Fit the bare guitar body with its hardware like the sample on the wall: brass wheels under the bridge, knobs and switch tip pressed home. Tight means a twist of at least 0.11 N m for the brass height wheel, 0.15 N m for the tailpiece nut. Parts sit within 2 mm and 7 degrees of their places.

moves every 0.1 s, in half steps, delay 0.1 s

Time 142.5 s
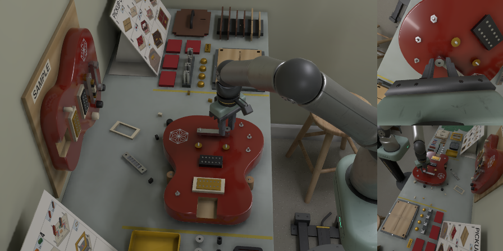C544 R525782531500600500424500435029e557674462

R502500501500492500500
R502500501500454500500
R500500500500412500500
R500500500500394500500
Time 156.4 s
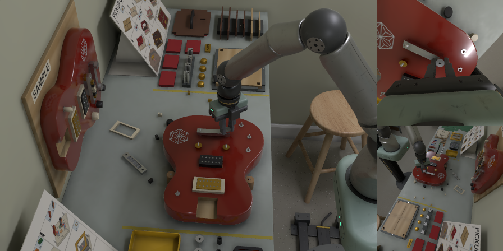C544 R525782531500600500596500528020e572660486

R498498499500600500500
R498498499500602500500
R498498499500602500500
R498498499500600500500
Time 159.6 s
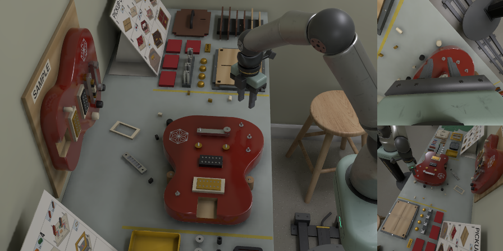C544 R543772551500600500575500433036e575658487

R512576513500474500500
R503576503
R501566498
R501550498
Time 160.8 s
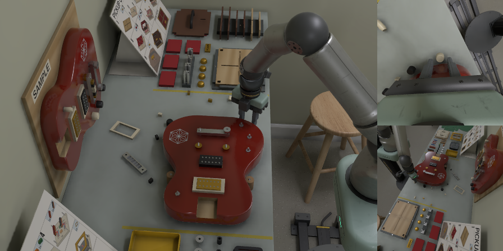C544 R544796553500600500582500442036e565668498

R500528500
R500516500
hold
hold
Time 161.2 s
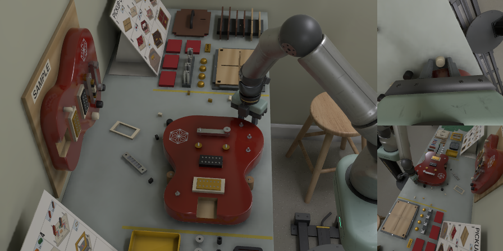C544 R544800553500600500582500442036e563670500

R500498500502500501464
hold
R500500500500500500500
hold
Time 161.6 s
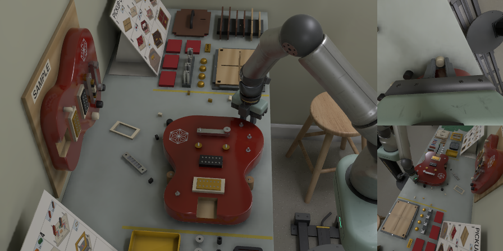C544 R544800553500600500582500442022e564670500

hold
hold
R500476500
R500450500
R500432500
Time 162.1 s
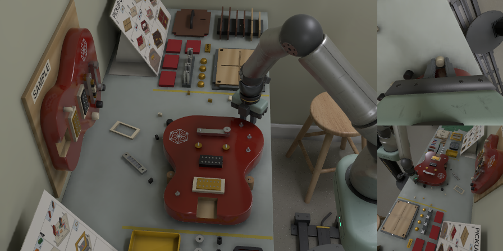C544 R544796553500600500582500442022e566667497

R499428497
R497432478500496500500
R497442456500494500500
R495464432500490500500
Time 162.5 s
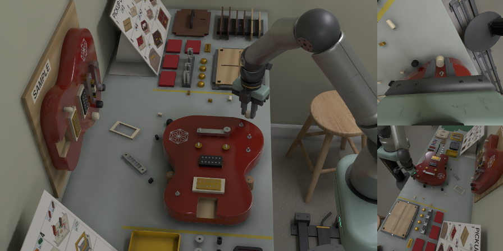C544 R544781549499600500583501444022e574659489

R491486414498486499500
R489496407499486497500
R491496407500488500500
R493496408500486500500
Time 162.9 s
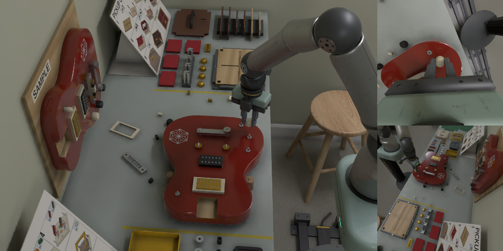C544 R542778530500600500588500452022e581653479

R493498414500486500500
R493512442
R498522471498496499500
R499516491
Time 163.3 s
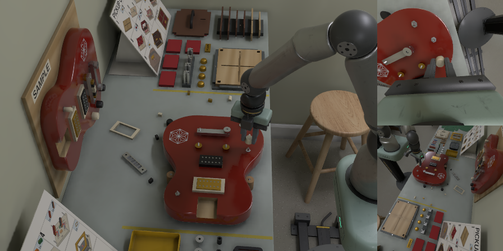C544 R541779515500600500591500459022e584652474

R501506498
hold
hold
R500506500
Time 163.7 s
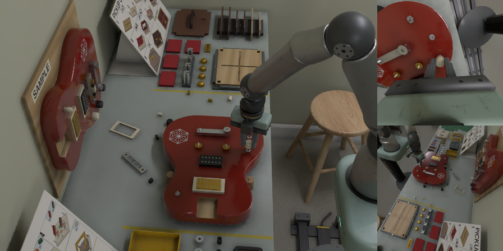C544 R541780514500600500591500460022e583653474

R500512500
R500514500
R500512500
R500514500
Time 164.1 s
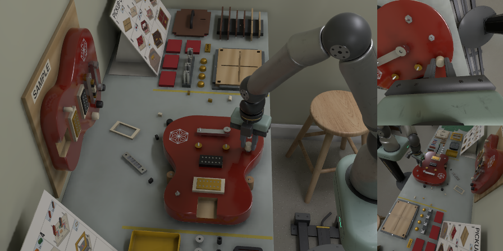C544 R541783514500600500591500459022e581654474

R500516500
R500510500
hold
hold
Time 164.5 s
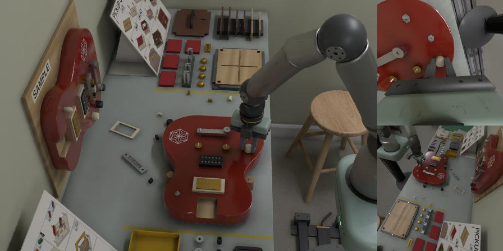C544 R541785514500600500591500459022e579655475

hold
R500508500
R500516500
R500522500
R500526500
hold
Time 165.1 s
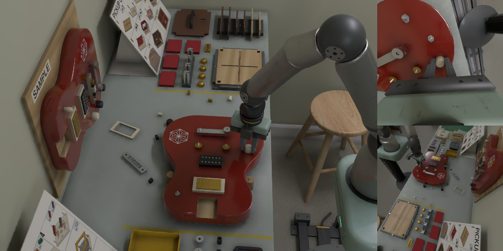C544 R541786514500600500591500459023e578655475

hold
hold
R498510499
R498504499
R498500499
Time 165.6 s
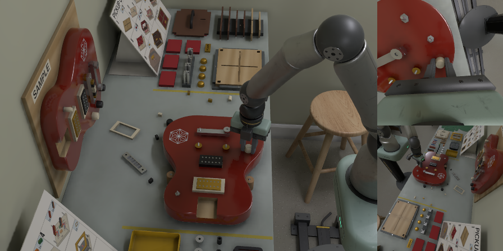C544 R541787514500600500591500459022e578655475

R498498499
hold
hold
R498496499500500500510
R498496499500500500509
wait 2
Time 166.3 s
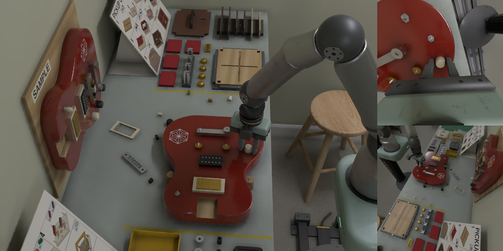C544 R541786514500600500591500459031e579655475

hold
hold
R502472501
R498444506500498500500
R485444535500492500500e520488499
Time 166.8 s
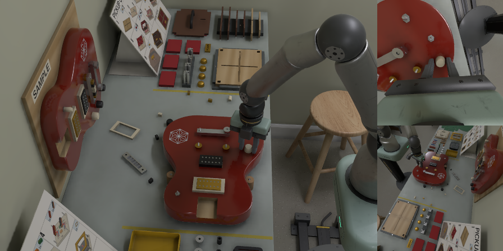C544 R541782514500600500591500460031e583652474

R467458567500486500505
R458472587500482500500
R455478594500482500500
R454482596500482500500
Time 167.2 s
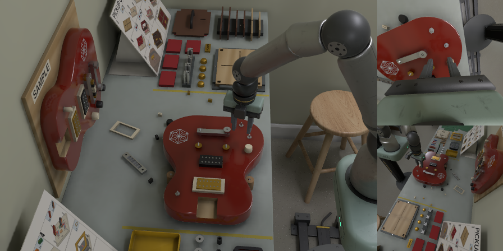C544 R533773530500600500595500470036e578655480

R454482596500480500500
R455482594500480500500
R456492590502480501500
R468524569502486501500
